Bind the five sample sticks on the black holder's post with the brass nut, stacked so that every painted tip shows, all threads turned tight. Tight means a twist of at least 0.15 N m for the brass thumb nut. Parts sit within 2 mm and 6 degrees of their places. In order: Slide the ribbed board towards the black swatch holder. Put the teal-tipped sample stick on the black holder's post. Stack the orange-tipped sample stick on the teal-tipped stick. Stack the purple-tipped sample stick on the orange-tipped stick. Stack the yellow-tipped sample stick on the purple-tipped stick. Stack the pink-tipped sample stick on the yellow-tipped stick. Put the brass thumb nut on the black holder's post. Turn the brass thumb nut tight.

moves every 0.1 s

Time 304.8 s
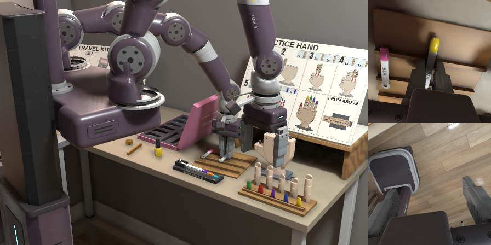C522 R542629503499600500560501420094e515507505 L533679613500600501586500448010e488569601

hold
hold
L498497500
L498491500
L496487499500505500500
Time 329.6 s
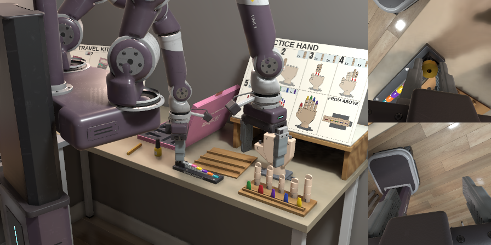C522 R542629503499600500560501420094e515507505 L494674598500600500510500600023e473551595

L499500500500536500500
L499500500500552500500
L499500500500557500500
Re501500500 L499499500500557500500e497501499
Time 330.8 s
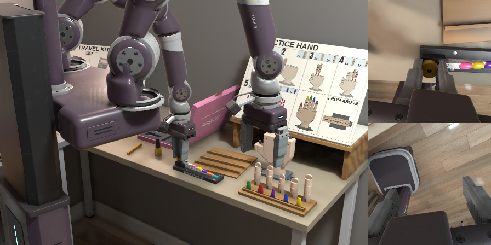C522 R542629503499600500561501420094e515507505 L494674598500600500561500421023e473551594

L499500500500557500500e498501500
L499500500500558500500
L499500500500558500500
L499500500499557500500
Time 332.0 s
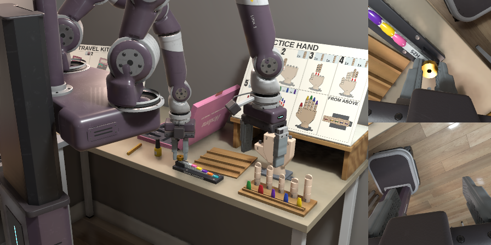C522 R542629503499600500560501420094e514508505 L494674598500600500400500509023e473551594

hold
L499499500500500500500
L499499500500500500513
hold
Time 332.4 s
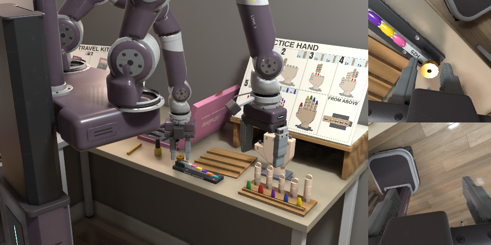C522 R542629503499600500560501420094e514508505 L494674598500600500401500510036e473551594

hold
L499500500
L499500500500487500500
L499499500500465500500
Re501500500 L499499500500449500500e496501500
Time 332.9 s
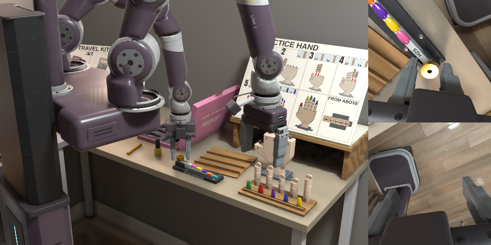C522 R542629503499600500560501420094e514508505 L494674598500600500401500487036e474551594

L498500500500443500500
L498500500500442500500
L499499500500442500500
L499499500500442500500
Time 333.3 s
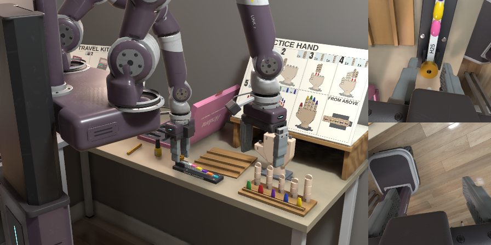C522 R542629503499600500560501420094e514508505 L494675598500600500436500423036e473551594

L499499500500442500500
L499500500500443500500
L499499500500443500500
L499499500500443500500
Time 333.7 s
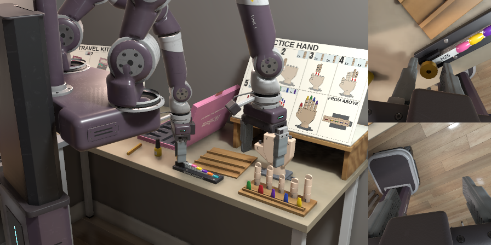C522 R542629503499600500560501420094e514508505 L494675598500600500527500404036e473551594

L499499500500443500500
Re501500500 L498500500500443500500e497501500
L498500501500443500500
L499499501501443500500
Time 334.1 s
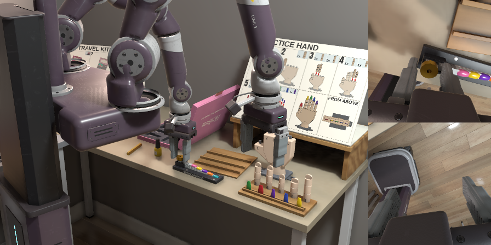C522 R542629503499600500560501420094e515507505 L494675598500600500590500457036e473551594

L499499500501442500500
L499499499500442499500
L499499500500442499500
L499499501500442500500
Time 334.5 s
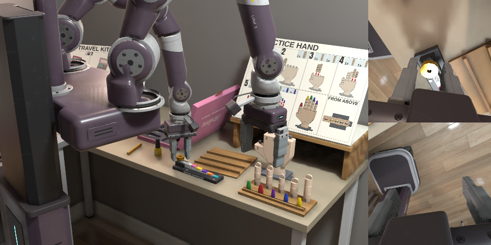C522 R542629503499600500560501420094e515507505 L494674598500600500591500541036e473551594

L499499500500443500500
L499499500500443500500
Re501500500 L499500500500443500500e497501499
L498500500501456500500
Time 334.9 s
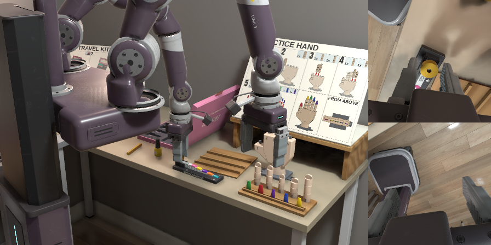C522 R542629503499600500560501420094e515507505 L494675598500600500529500596036e473551595

L499499500501478500500
L499499500
hold
hold
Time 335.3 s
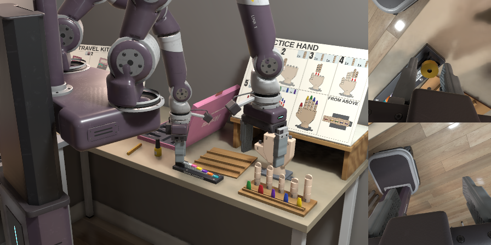C522 R542629503499600500560501420094e515507505 L494674598500600500510500599036e472551594

L499499500500500500464
hold
hold
hold
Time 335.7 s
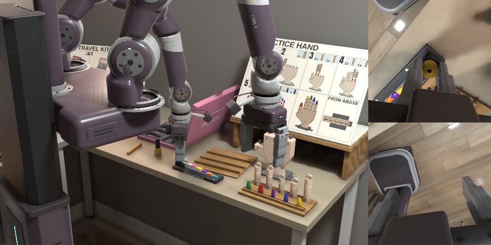C522 R542629503499600500560501420094e515507505 L494674598500600500510500599023e473551594

L499499500500513499500
L499499500499536499500
L499500500499552500500
L499500500499556500500
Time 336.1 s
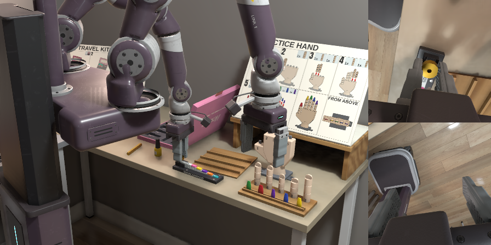C522 R542629503499600500560501420094e515507505 L494674598500600500553500585023e473551594

L499500500499557500500
L499500500499557500500
L499500500500558500500
L499500500500558500500
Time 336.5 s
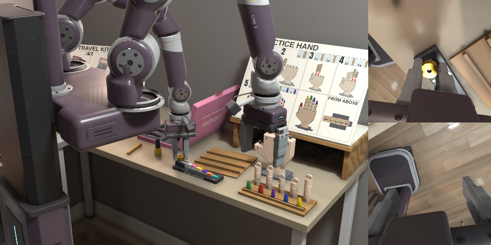C522 R542629503499600500560501420094e515507505 L494675598500600500600500506023e473551594

L499500500500557500500
L499500500500558500500
L499500500500558500500
L499500500500557500500
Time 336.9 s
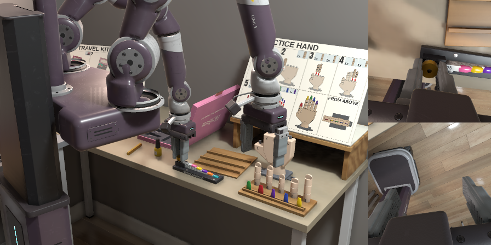C522 R542629503499600500560501420094e515507505 L494675598501600500577500436023e473551594

Re501500500 L499500500500557500500e497501500
L499500500500558500500
L499500500500558500500
L499500500500557500500
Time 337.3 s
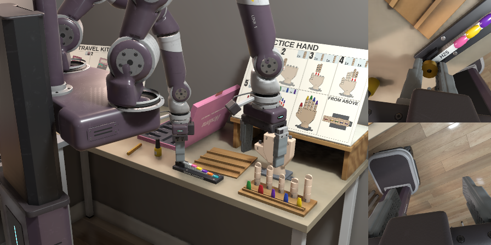C522 R542629503499600500560501420094e515507505 L494675598501600500492500400023e472551594

L499500500500558500500
L499500500500558500500
L499500500500557500500
L499500500500557500500
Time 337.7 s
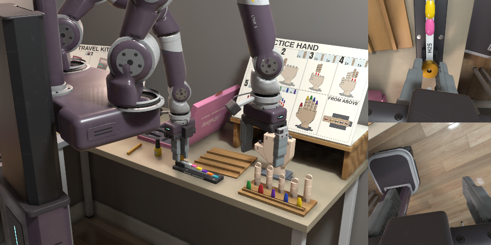C522 R542629503499600500560501420094e515507505 L494675598501600500419501441023e473551594

L499500500500558500500
L499500500500558500500
L499500500500545500500
L499500500500522500500
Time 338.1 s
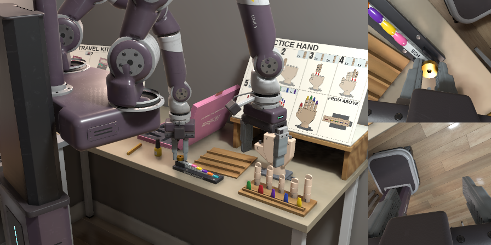C522 R542629503499600500560501420094e515507505 L494675598501600500400501509023e473551595

hold
hold
L499499500500500500513
hold
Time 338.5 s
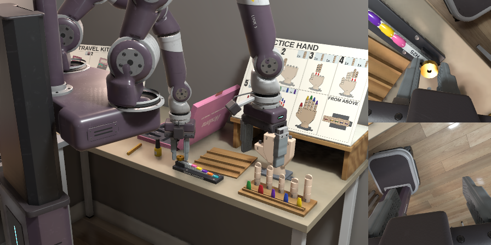C522 R542629503499600500560501420094e515507505 L494675598500600500401500511036e473551595

hold
hold
L499500500500496500500
L499500500500476500500
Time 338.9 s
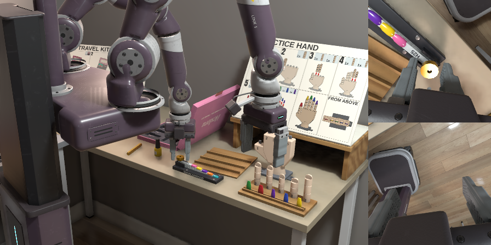C522 R542629503499600500560501420094e515507505 L494675598500600500400500508036e473551594

L499499500500455500500
L499499500500444500500
Re501500500 L499499500500442500500e497501499
L498499500500442500500
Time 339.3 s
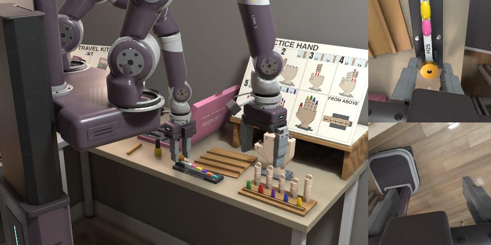C522 R543629503499600500560501420094e515507505 L494675598500600500428500430036e473551594

L499499500500442500500
L499500500500442500500
L499500500500443500500
L498499500500443500500
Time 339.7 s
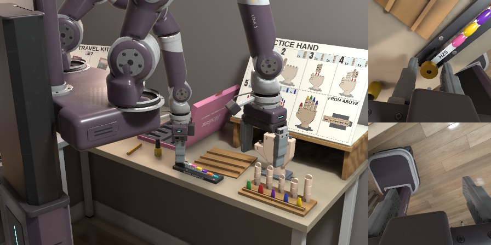C522 R542629503499600500560501420094e515507505 L494675598500600500495500400036e473551594

L498499500500442500500
L499499500500442500500
L499499500500442500500
L499499500500443500500
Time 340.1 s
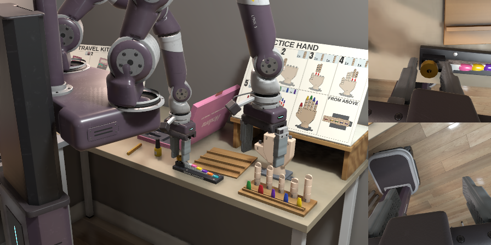C522 R542629503499600500560501420094e515507505 L494675598500600500573500431036e473551594

L499500500500443500500
Re501500500 L499500500500442500500e497502500
L499499501500442500500
L499499501500442499500
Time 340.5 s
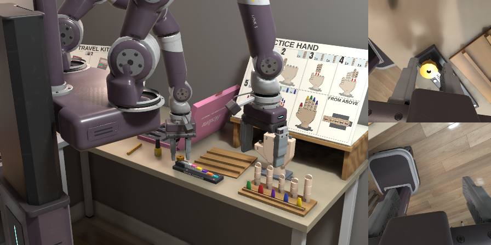C522 R542629503499600500560501420094e515507505 L494675598500600500598500521036e472551594

L499499500500443500500
L499499500500443500500
L499499500501443500500
L499500500501443500500
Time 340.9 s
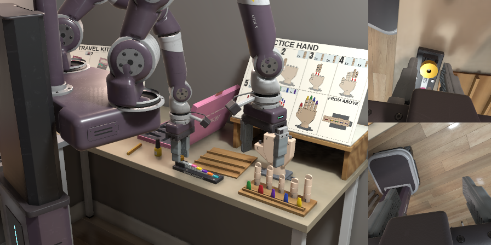C522 R542629503499600500560501420094e515507505 L494675598500600500549500587036e473551595

L499500500500446500500
L498499500500466500500
L498499500500487500500
hold
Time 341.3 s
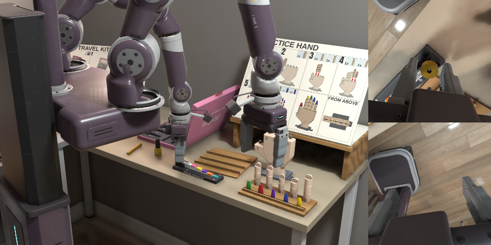C522 R542629503499600500560501420094e515507505 L494675598500600500510500600036e473551595

hold
L499499500500501500464
hold
hold
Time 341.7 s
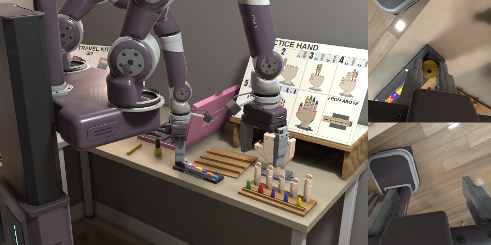C522 R542629503499600500560501420094e515507505 L494675598500600500510500599023e473551595

hold
L499499500500504499500
L499500500500524499500
L499500500500545500500
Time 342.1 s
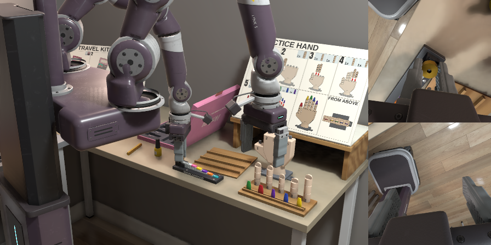C522 R542629503499600500560501420094e515507505 L494675598500600500534500594023e473551594

L499500500500555500500
L499500500500557500500
Re501500500 L499500500500558500500e497501500
L499500500500558500500
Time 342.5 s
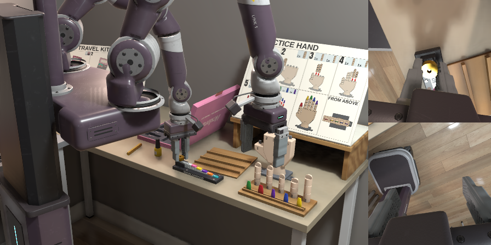C522 R542629503499600500560501420094e516507505 L494675598500600500593500537023e473551594

L499500500500558500500
L499500500500558500500
L499500500499557500500
L499500500499557500500
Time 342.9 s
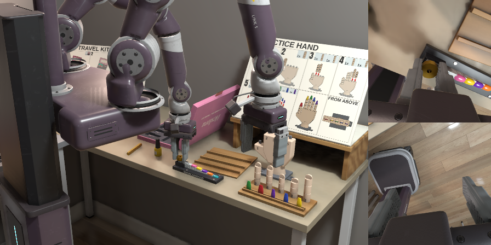C522 R542629503499600500560501420094e516507505 L494675598500600500589500454023e473551594

L499500500500558500500
L499500500500557500500
L499500500500558500500
L499500500500558500500
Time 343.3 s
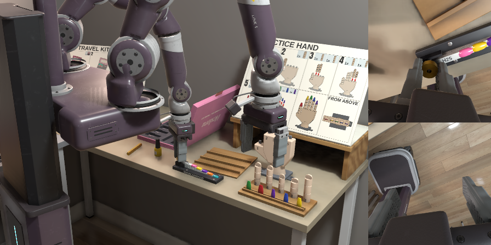C522 R542629503499600500560501420094e516507505 L494675598500600500523500403023e473551594

Re501500500 L499500500500557500500e497501500
L499500500500557500500
L499500500500558500500
L499500500500558500500
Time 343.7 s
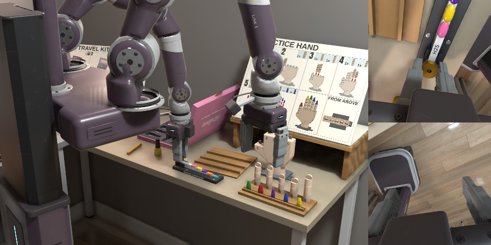C522 R542629503499600500560501420094e516507505 L494675598500600500441501419023e473551594

L499500500500557500500
L499500500500557500500
L499500500500558500500
L499500500500553500500
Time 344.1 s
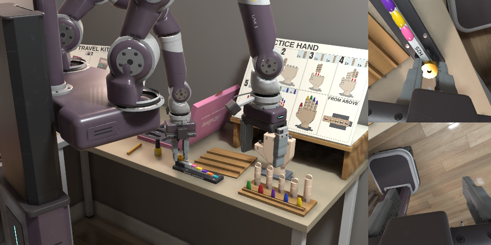C522 R542629503499600500560501420094e516507505 L494675598501600500400501491023e473551594

L499500500500533500500
Re501500500 L499500500500513500500e497502500
hold
hold
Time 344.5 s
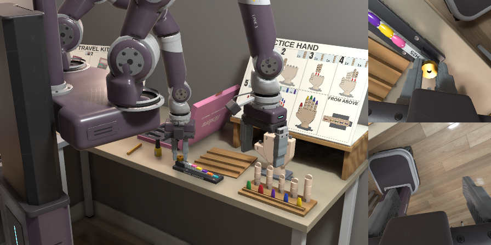C522 R542629503499600500560501420094e516507505 L494675598501600500401501511023e473551594

L499500500500499500513
hold
hold
hold
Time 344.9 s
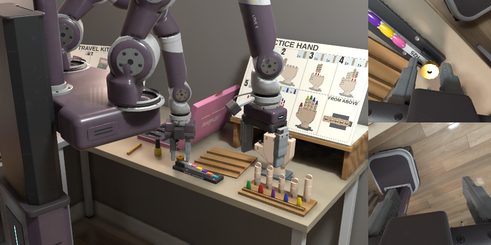C522 R543629503499600500560501420094e516507505 L494675598500600500401500510036e473552594

L498499500500496500500
L499499500500476500500
L499499500500455500500
L499499500500445500500
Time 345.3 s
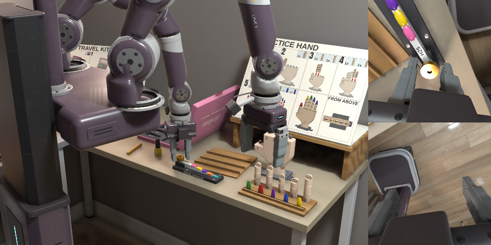C522 R542629503499600500560501420094e516507505 L494675598500600500406500466036e473552594

L499499500500443500500
L499499500500442500500
L498499500500442500500
L498499500500443500500
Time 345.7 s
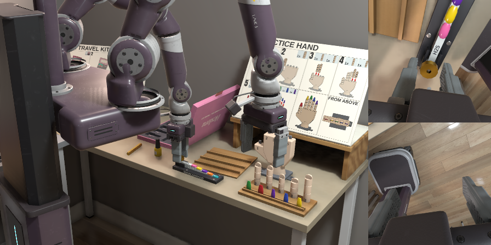C522 R542629503499600500560501420094e516507505 L494675598500600500464500407036e473551594

L499500501500443500500
L499500501500442500500
L499499500500442500500
L499499500500442499500
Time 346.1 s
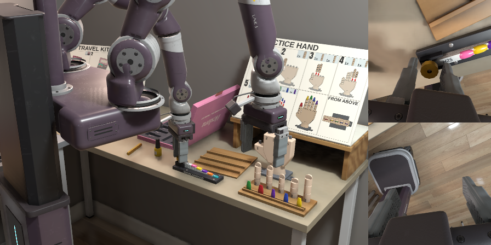C522 R542629503499600500560501420094e516507505 L494675598500600500547500412036e473551594

L499499500500443499500
L499499500500443500500
L499500500500443500500
Re501500500 L499500500500443500500e497502499
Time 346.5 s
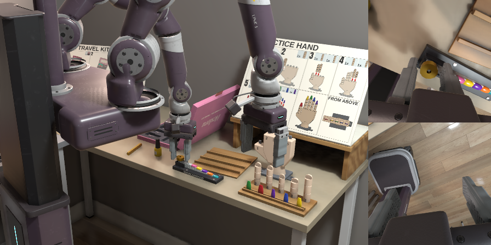C522 R542629503499600500560501420094e516507505 L494675598500600500597500477036e473551595

L499499500500442500500
L499499500500442500500
L499499500500443500500
L499499500500443500500
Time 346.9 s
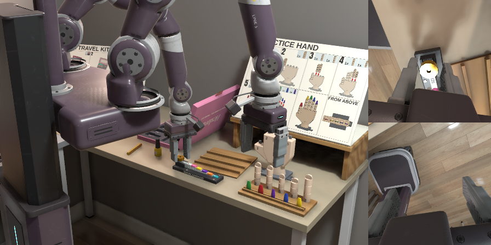C522 R542629503499600500560501420094e516507505 L494675598500600500581500559036e473552595

L498499500501442500500
L498500500501443500500
L499500500500447499500
L499499500500466499500
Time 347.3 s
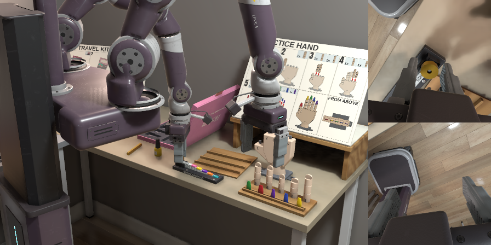C522 R542629503499600500560501420094e516507505 L494675598500600500515500599036e473551595

L499499500500488500500
hold
hold
L499499501500500500464
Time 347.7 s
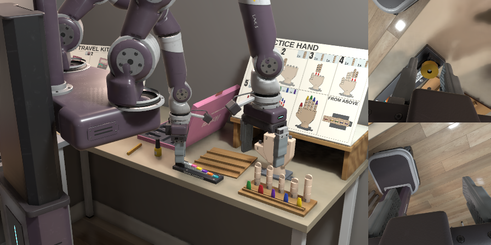C522 R542629503499600500560501420094e516507505 L494675598500600500510500599036e473551594

hold
L499499500
hold
L499499500500504499500
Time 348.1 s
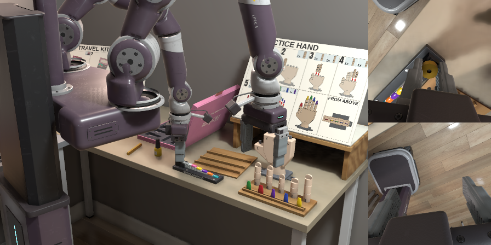C522 R542629503499600500560501420094e516507505 L494675598500600500510500599023e473551595

L499499500500524499500
L499500500500546500500
L499500501500555500500
L499500501500557500500
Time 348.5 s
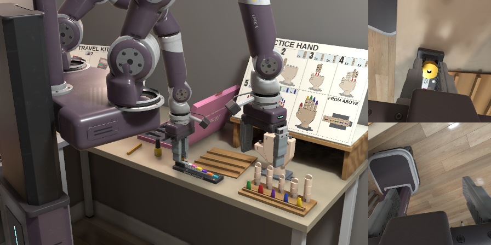C522 R542629503499600500560501420094e516507505 L494675598500600500570500572023e473551594

L499500501500558500500
L499500501500557500500
L499500501500557500500
Re501500500 L499500501500557500500e497502500
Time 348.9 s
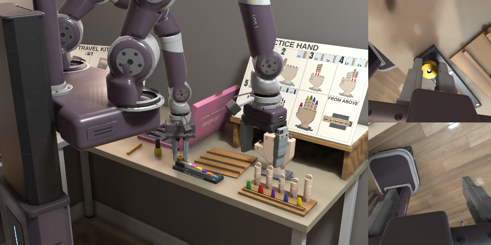C522 R542629503499600500560501420094e516507505 L494675598500600500600500495023e474551595

L499500501500558500500
L500500501500558500500
L500500500500558500500
L500500500500558500500
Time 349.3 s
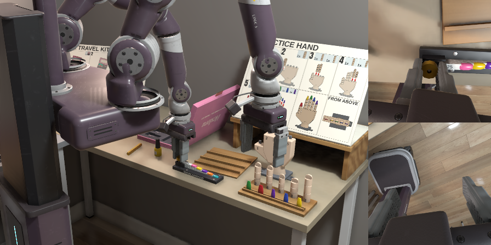C522 R542629503499600500561501420094e516507505 L494675598501600500561500421023e473551594

L500500500500557500500
L500500500500557500500
L500500500500557500500
L500500500500557500500
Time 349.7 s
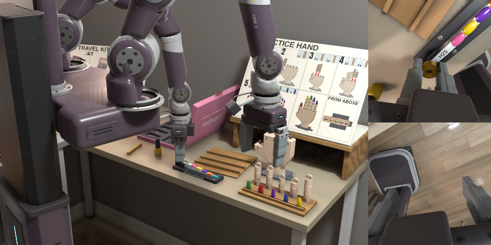C522 R542629503499600500560501420094e516507505 L494675598501600500481500402023e473551594

L500500500500558500500
L500500500500558500500
L499500500500558500500
Re501500500 L499500500500558500500e497501499
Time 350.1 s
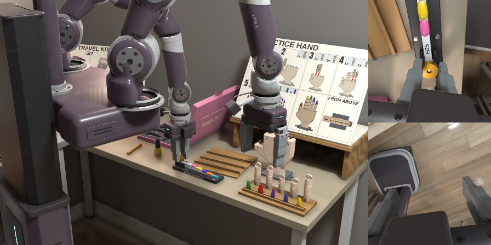C522 R542629503499600500560501420094e516507505 L494675598501600500413501451023e474551595

L499500500500557500500
L499500500500553500500
L499500500500534500500
L499500500500513500500
